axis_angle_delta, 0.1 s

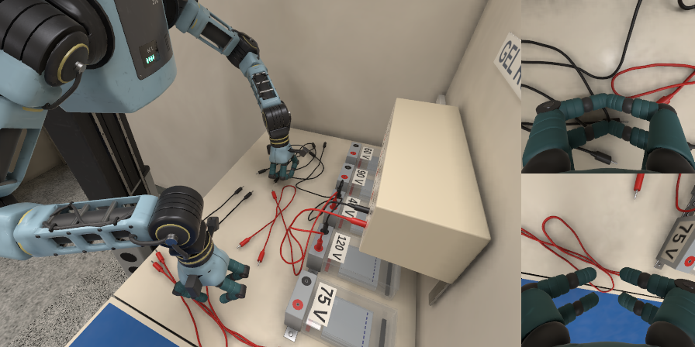R 280 -342 86, 14 0 -99, 99 -5 14, 25, tips 19 -20 109, 19 20 109, -19 20 109, -19 -20 109. L 417 91 20, 18 -9 -98, -46 -89 0, 0, tips 19 3 109, 19 -5 110, -19 -5 107, -19 5 107. Base. Camera 386 -580 580, -6 78 -63, 100 7 -2

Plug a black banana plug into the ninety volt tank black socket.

right position: 0.0 0.0 0.0; gripper: 2.5; thumb: 0.0 -0.1 0.0; index: 0.0 0.0 0.0; middle: 0.0 0.0 0.0; ring: 0.0 0.0 0.0
left position: 0.0 0.0 -0.3; thumb: 0.0 -1.5 -1.6; index: 0.0 2.3 -2.9; middle: 0.0 2.0 -2.2; ring: 0.0 -2.0 -2.3
base: 0.0 0.0 0.0
